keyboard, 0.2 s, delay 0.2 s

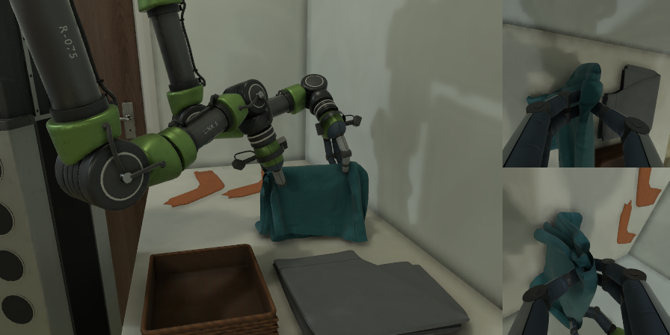R 52 288 892, 17 72 67, -41 -57 72, 3, tips 0 -10 142, 12 10 144, -12 10 145. L 232 287 932, 23 94 -26, 15 -30 -94, 3, tips 0 10 142, 12 -11 145, -12 -10 145. Base. Camera 469, -1 28 96, 100 3 0

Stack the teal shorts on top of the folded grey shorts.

R> d2 f5 s13 j1 x3 L> d2 f5 s15 i1 x3
